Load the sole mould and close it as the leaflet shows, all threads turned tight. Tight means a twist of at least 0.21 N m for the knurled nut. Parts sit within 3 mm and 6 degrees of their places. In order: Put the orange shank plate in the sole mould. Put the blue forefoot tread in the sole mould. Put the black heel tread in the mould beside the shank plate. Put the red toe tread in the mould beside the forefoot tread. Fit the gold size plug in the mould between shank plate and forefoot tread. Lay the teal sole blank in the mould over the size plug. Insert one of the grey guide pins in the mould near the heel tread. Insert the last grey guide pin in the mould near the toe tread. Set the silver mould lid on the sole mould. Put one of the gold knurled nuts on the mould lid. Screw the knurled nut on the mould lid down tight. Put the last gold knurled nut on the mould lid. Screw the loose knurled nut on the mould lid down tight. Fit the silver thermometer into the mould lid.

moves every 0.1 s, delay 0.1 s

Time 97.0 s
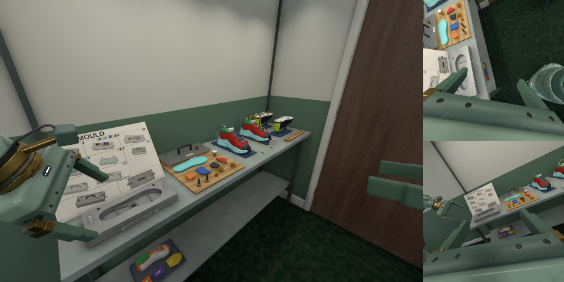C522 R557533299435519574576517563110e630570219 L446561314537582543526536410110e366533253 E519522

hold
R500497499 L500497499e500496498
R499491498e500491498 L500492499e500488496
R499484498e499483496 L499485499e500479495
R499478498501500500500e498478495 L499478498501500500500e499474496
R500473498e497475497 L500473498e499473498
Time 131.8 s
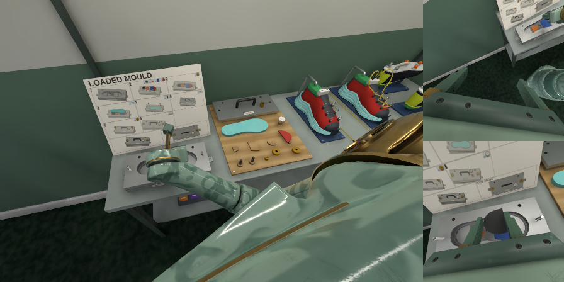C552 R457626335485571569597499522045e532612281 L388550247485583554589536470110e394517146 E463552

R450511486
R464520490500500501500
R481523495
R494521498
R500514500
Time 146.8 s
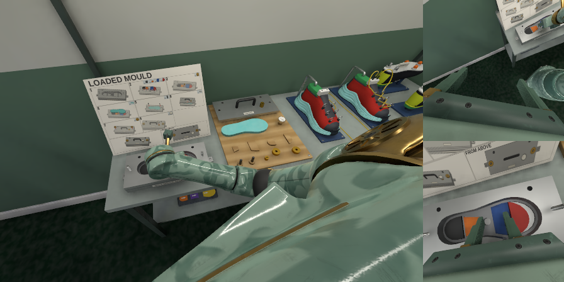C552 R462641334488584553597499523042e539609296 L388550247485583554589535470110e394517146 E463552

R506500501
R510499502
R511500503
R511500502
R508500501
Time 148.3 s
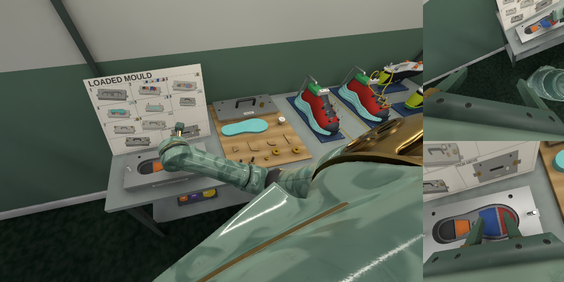C552 R471634337488584553597499523042e546610296 L388550247485583555589535470110e394517146 E463552

hold
R505490500500500500491
R512481500501500500500
R528483500503500501500
R543491501506500502500
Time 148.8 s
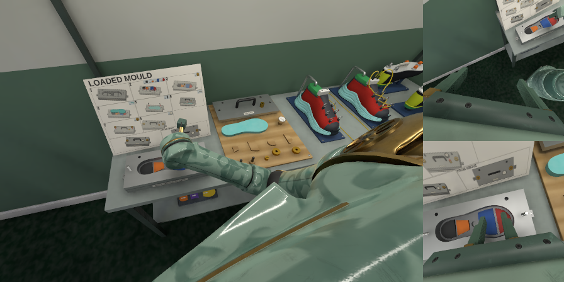C552 R474629336488584553597500523033e547610295 L388550247485583554589535470110e394517146 E463552

R552496502508500502500
R553498502508500502500
R552499502508500501500
R550499502507500501500
R545499501506500501500
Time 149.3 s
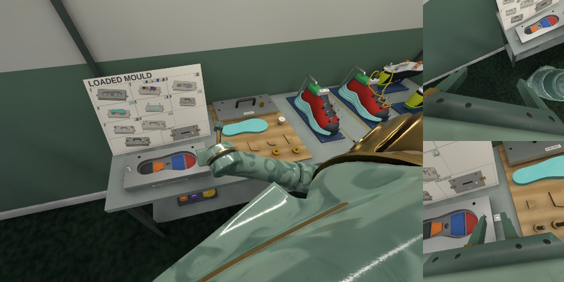C552 R504628337484574565597500523033e584600297 L388550247485583555589535470110e394517146 E463552

R539499501505501501500
R528499501
R519500500501500500500
R509500500
hold
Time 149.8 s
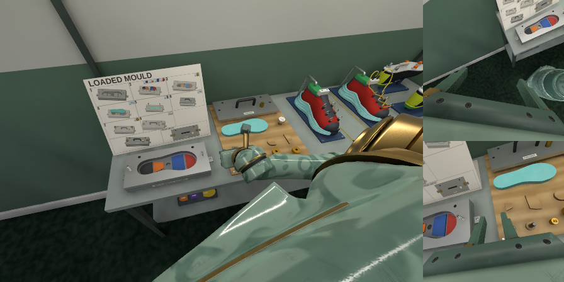C552 R517627338483571568597500523033e598589298 L388550247485583555589535470110e394517146 E463552

R500500500
hold
R502500500
R513499500
R528499500501500500500
R543499501504501501500
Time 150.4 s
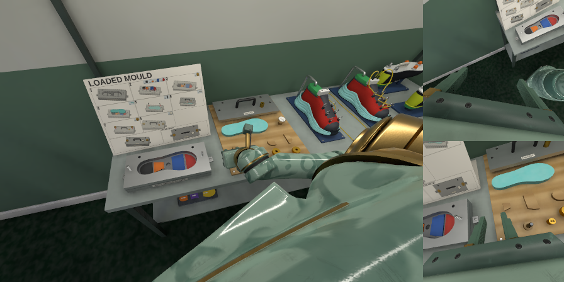C552 R519627338484571568597500523033e601586299 L388550247485583554589535470110e394517146 E463552

R553499501507501501500
R557498501509500501500
R554499501509499502500
R544506501507499502500
R535513501506500501500
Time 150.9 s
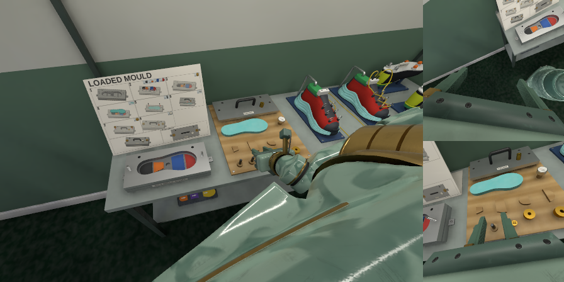C552 R548627338481561577597500524033e611546313 L388550247485582555589536470110e394517146 E463552

R522516501
R511516500
R503510500
hold
hold
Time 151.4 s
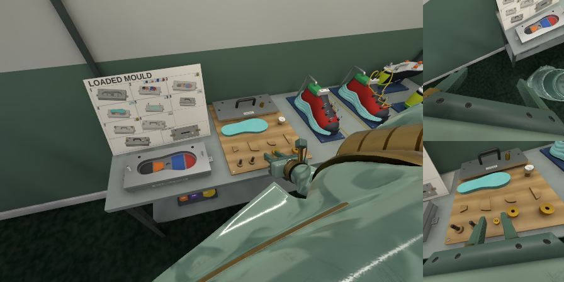C552 R555634338481558579597500523033e613550309 L388550247485583555589536470110e394517146 E463552

hold
R500505504
R499511508
R499515510501500500500
R499516508
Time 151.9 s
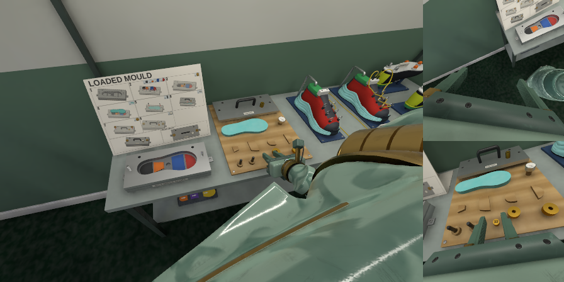C552 R555638341481557580597500523033e615554305 L388550247485583554589535470110e394517146 E463552

R500514504
R500510502
R500505500
hold
hold
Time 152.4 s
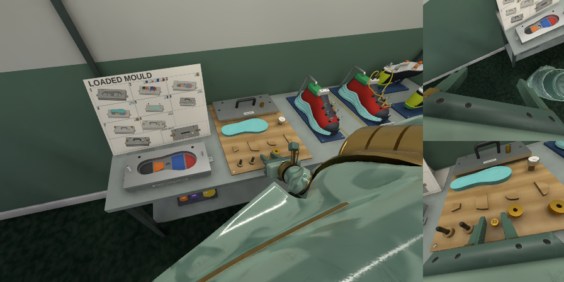C552 R555643342481557580597500523033e615559302 L388550247485583554589536470110e394517146 E463552

hold
R500500500500500500468
hold
hold
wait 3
R500485500
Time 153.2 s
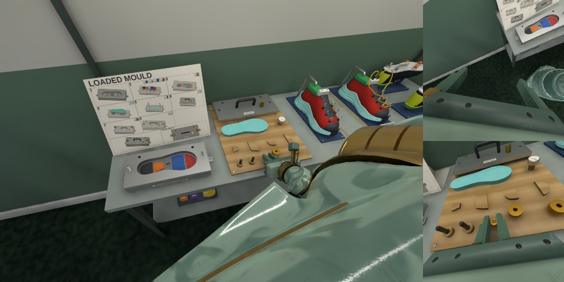C552 R555643342481557580597500523015e615559302 L388550247485583554589535470110e394517146 E463552

R497469500
R482459499500499500500
R466458498500498500500
R452470496501497500500e503527485
R442485495501496500500
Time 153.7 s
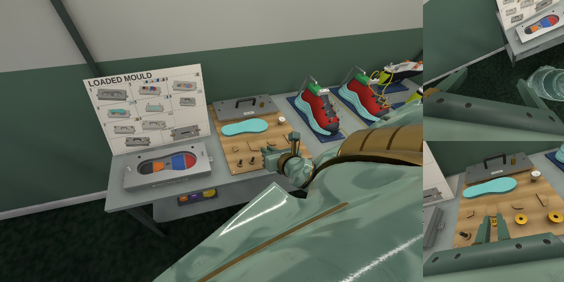C552 R546626342480558579597499525015e613553308 L388550247485583554589535470110e394517146 E463552

R436496494500496501500
R433499494500495501500
R432500495500494501500
R431500495500494501500
R433500494500495501500
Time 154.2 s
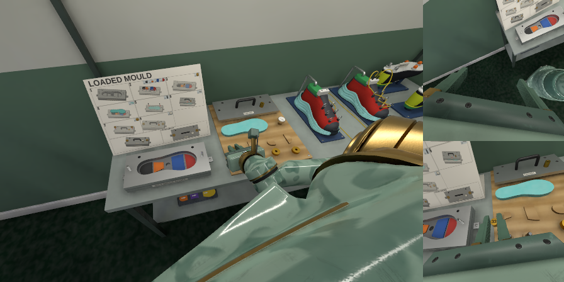C552 R512624339474557578595499532015e596593295 L388550247485583554589535470110e394517146 E463552

R433500494500495500500
R433500494500495500500
R433501494500496500500
R433502494500496501500
R436506494500496501500
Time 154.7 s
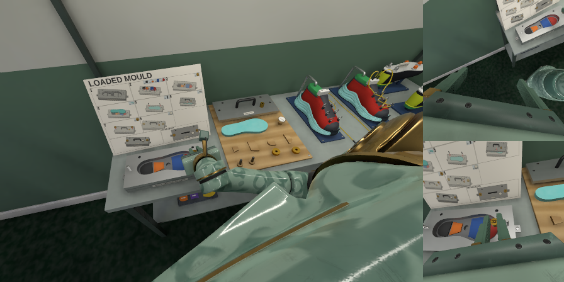C552 R477624336469557576592499539015e562609293 L388550247485583554589536470110e394517146 E463552

R450516495500496500500
R466526496500497500500
R482527497
R494522498
R499513499
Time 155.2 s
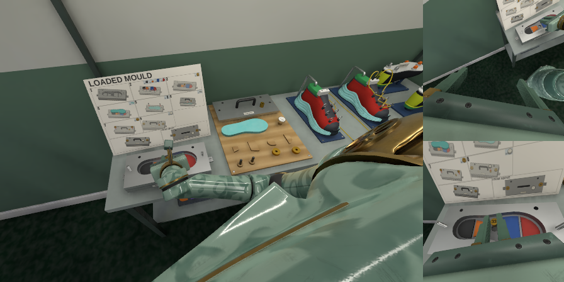C552 R458633335465557575590499543015e549611294 L388550247485583554589536470110e394517146 E463552

R500505500
hold
hold
hold
R499502499
R498504498
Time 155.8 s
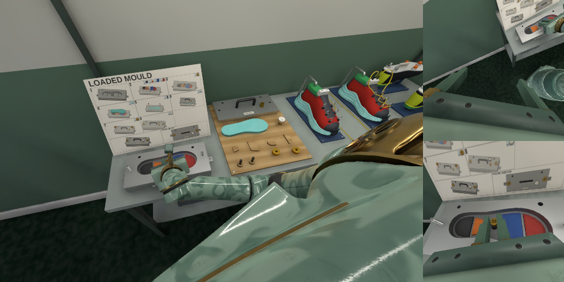C552 R457637335465557575590499543015e549610294 L388550247485583554589535470110e394517146 E463552

R498504498
R500504499
R501504500
R501504500
R500504500
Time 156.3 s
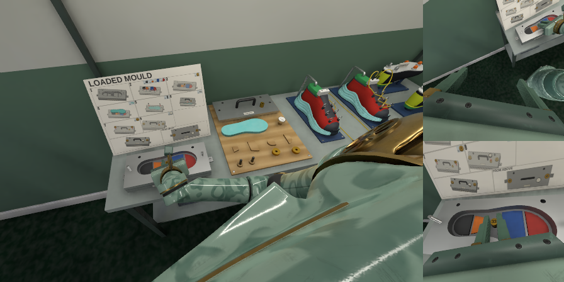C552 R457639334465557575590499543015e549611294 L388550247485583555589535470110e394517146 E463552

R500504500
R500505500
R500505500
R500504500
R500503500499500500500
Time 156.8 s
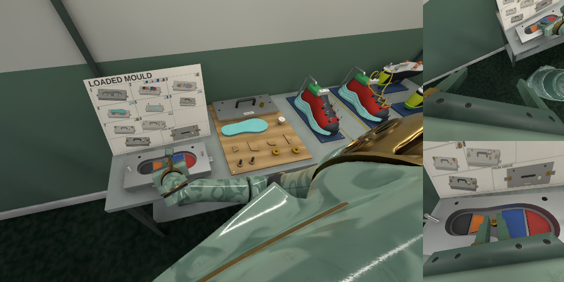C552 R457641334465556575590499543015e549611294 L388550247485583555589536470110e394517146 E463552

hold
hold
R501501500500500500510
R501499500500500500508
R500496500
R500493500
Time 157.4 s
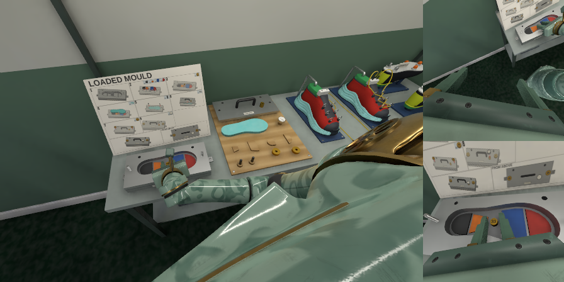C552 R457641334465556575590500543023e549611294 L388550247485583554589535470110e394517146 E463552

R500493499
R500495499
R500497499
hold
hold
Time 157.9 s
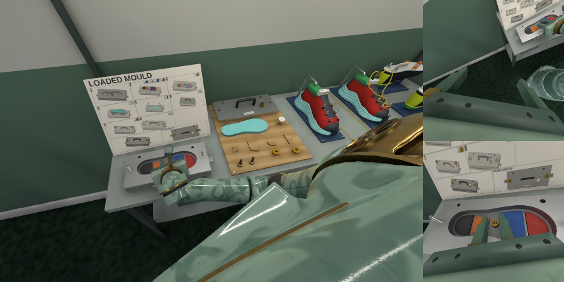C552 R457638334465557575590500543023e549611294 L388550247485583554589535470110e394517146 E463552

hold
R501500500500500500477
hold
hold
hold
R500501500
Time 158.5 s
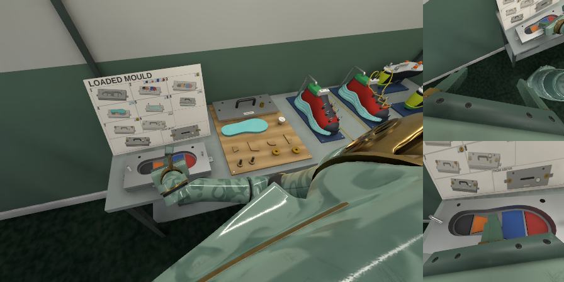C552 R457638334465557575590500543000e549611294 L388550247485583554589535470110e394517146 E463552

R500503500
R500505500
R500505500
R500506500499499500500
R500507500
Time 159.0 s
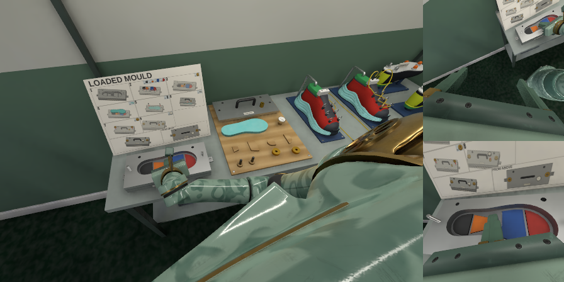C552 R457640334465556575590500543000e549611294 L388550247485583555589536470110e394517146 E463552

R501507500
R501506499
R501507499499500499500
hold
hold
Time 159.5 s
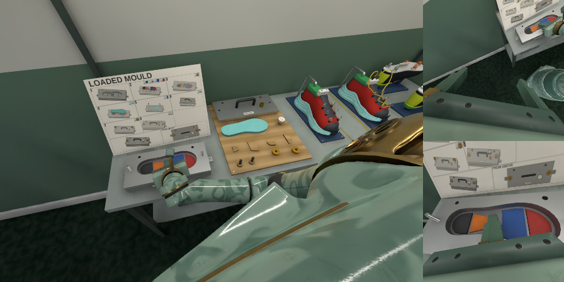C552 R457641334464556575590500543000e549611294 L388550247485582555589536470110e394517146 E463552

R501503500
R501497500
R502484501498502498500
R506470502497506498500
R524465506493514498500
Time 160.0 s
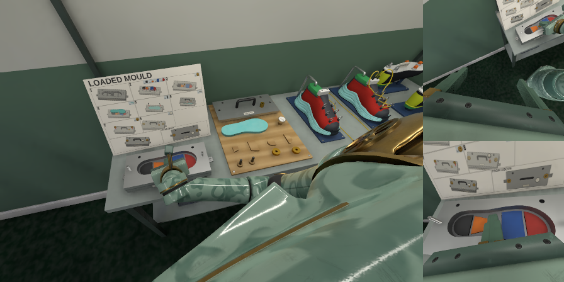C552 R457636334467558574591499541000e549611293 L388550247485583554589535470110e394517145 E463552

R543468511488522497500
R558481516485528497500
R565495518484532497500
R566502517483533499500
R562503515483533501500
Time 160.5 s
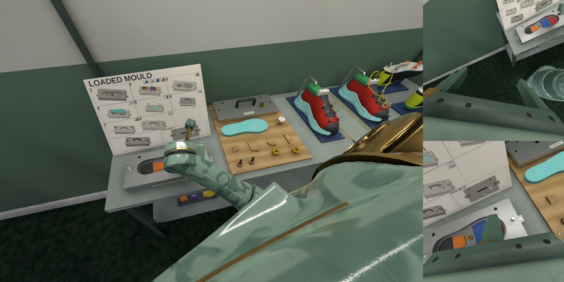C552 R483626341501576565600501498000e544614280 L388550247485583555589535470110e394517146 E463552

R560503513483534503500e471498486
R557503513483533505500e474496500
R556502516484533507500e476495513
R553502519485533509500e476492522
R550501526487533511500e473487532
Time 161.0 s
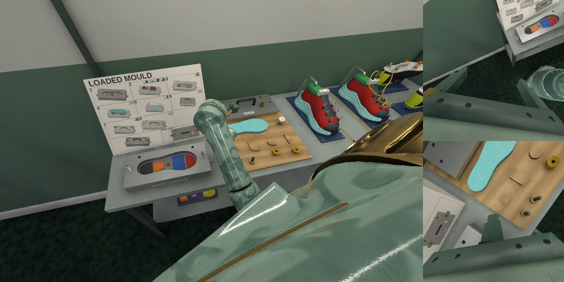C552 R513627350521593531582500443000e531613275 L388550247485583555589535470110e394517146 E463552

R545501533488533512500e473481543
R534501544490532513500
R521501553492530513500
R512502552495525512500
R506505545497520509500
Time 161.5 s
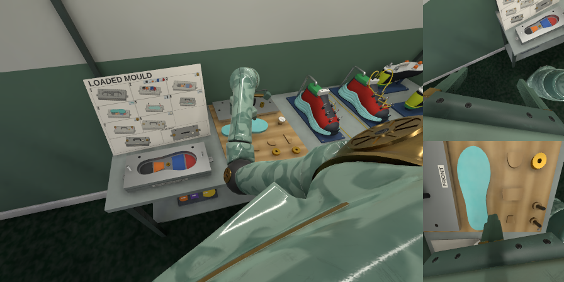C552 R531629373505600501536499407000e521600305 L388550247485582555589536470110e394517145 E463552

R503510529499512505500
R501513514
R500510505501502501500
hold
hold
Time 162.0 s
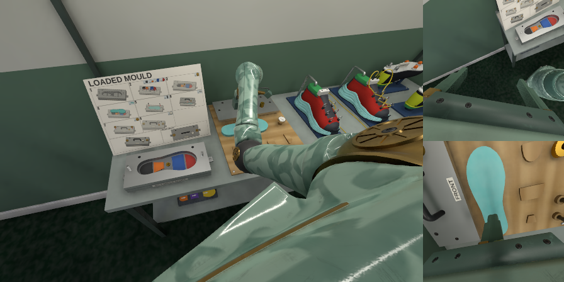C552 R532634382501600500525499403000e527597312 L388550247485583555589535470110e394517146 E463552

hold
R500500500500500500540
R500500500500500500540
R501499500500500500540
R501499499500500500537
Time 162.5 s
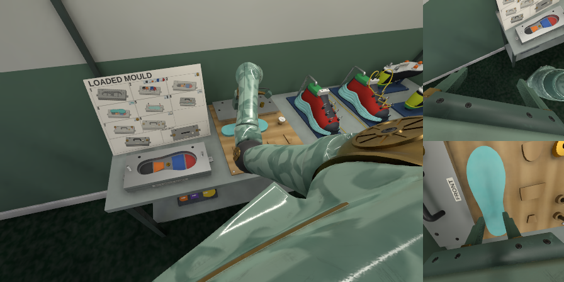C552 R532634382501600500525500403052e527597312 L388550247485583554589535470110e394517146 E463552

hold
R500500500
R500500500
hold
R501504500
R504511501
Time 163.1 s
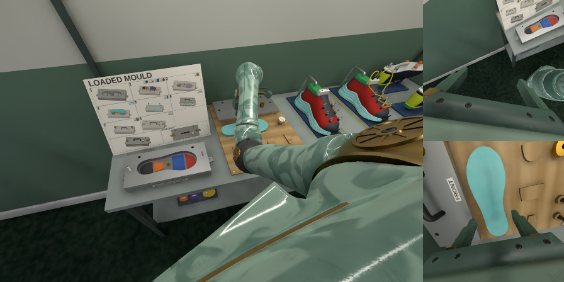C552 R532634382501600500525499403077e527597312 L388550247485583554589535470110e394517146 E463552

R506517502
R507520502501500500500
R505519501
R503514501
R500509500
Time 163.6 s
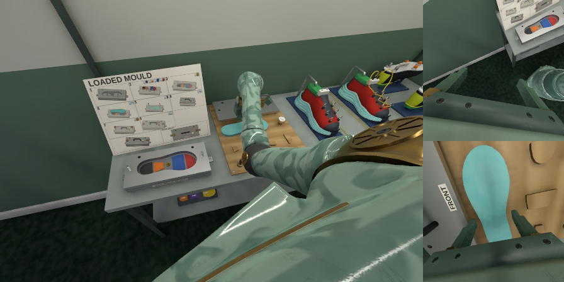C552 R535644382501600500525500403077e534600311 L388550247485583555589535470110e394517146 E463552

hold
hold
R501499500
hold
hold
R500500500500500500460
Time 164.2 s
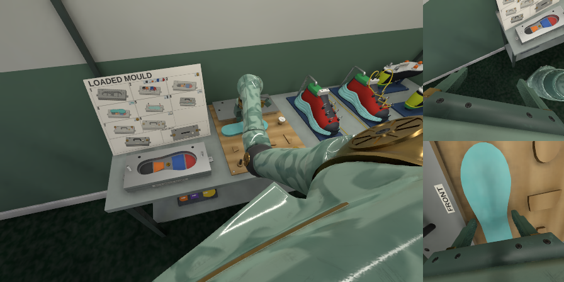C552 R535645383501600500525500403077e535600311 L388550247485583554589535470110e394517146 E463552

R500500500500500500460
R500499500500500500460
R500499500500500500490
R500500500500500500490
R500500499500500500490
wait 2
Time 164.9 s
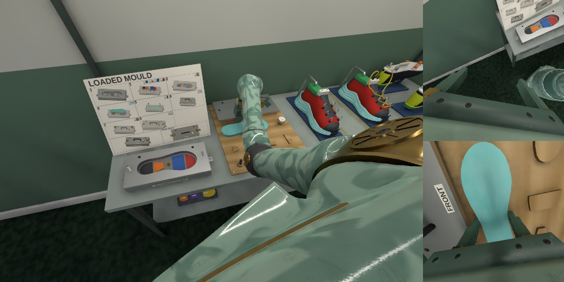C552 R535645382501600500525500403061e535600311 L388550247485583554589535470110e394517146 E463552

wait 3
Re509501501
R500499501e520503502
Re528503503
R501499500e531501504
Re533498504
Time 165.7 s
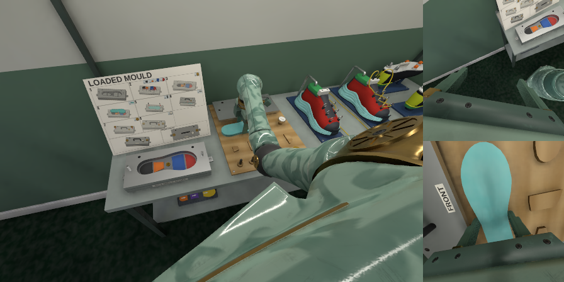C552 R534644383501600500525500403061e541601311 L388550247485583554589535470110e394517146 E463552

Re533495506
Re534492507
Re534489509
R500499500e533486510
Re531483511
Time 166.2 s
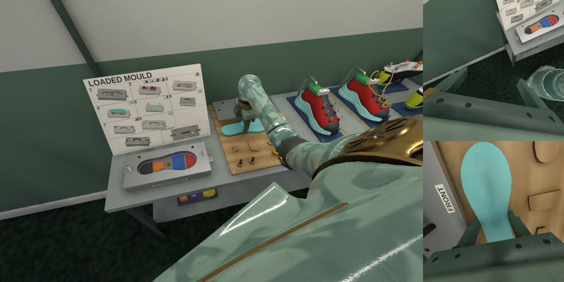C552 R535644382501600500525500403062e562597316 L388550247485583555589535470110e394517146 E463552

Re529480512
Re527478513
Re524476514
R500498501e520475514
R500498501e517474513
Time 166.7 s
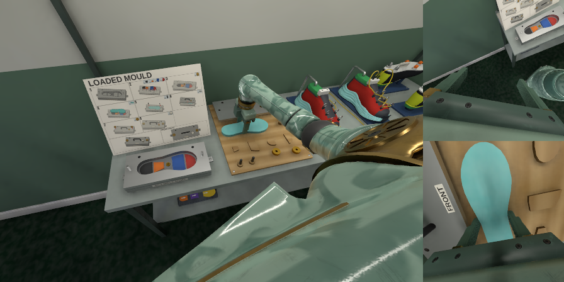C552 R535645382501600500525500403062e573588321 L388550247485583554589535470110e394517146 E463552

Re513475513
R500490500e512477510
R500475499
R499462489
R497455474
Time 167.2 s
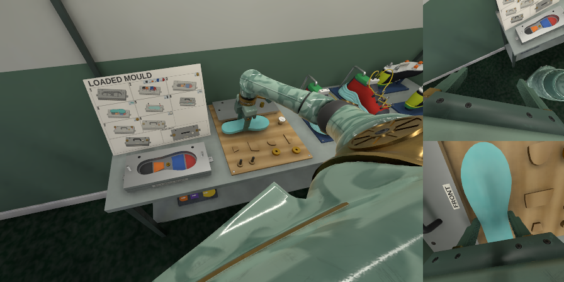C552 R534638382501600500525500403061e581576327 L388550247485583554589535470110e394517145 E463552

R494463457500500500500
R490479444
R480493440
R468499444499500500500
R456501450
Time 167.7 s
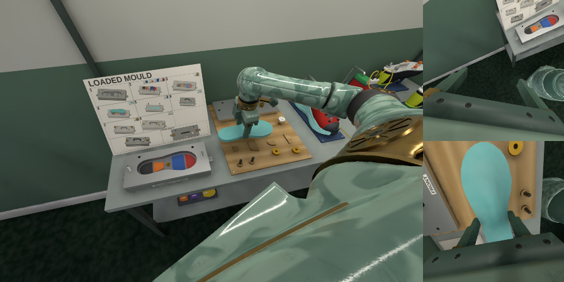C552 R528625357501600501525501403061e593566325 L388550247485583554589536470110e394517146 E463552

R449500456
R444499461
R442499465500501500500e449527509
R442500467
R442500468
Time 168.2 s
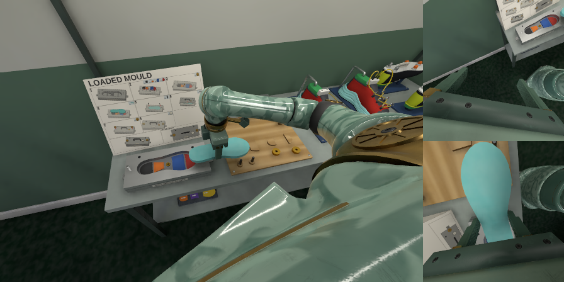C552 R497626334501600501524501403061e569579329 L388550247485583554589536470110e394517146 E463552

R446499471500500501500
R453499474
R466503481e465510496
R480507488
R491508494
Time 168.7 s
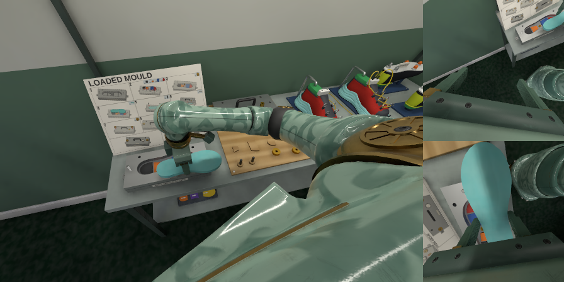C552 R476627322501600501524501403061e547584329 L388550247485583554589535470110e394517146 E463552

R497504498
hold
hold
R492499504
R483499509
R474500514
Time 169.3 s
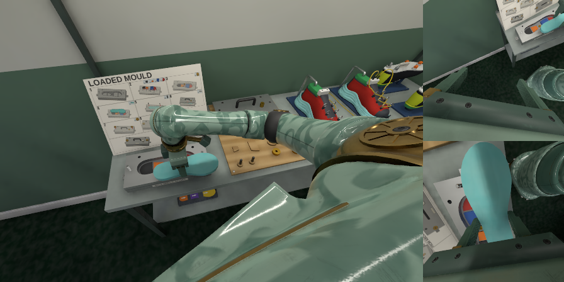C552 R474628322500600501524501403061e545585329 L388550247485583554589536470110e394517146 E463552

R469500517
R466500517
R467502517e467500491
R477511512
R487519506
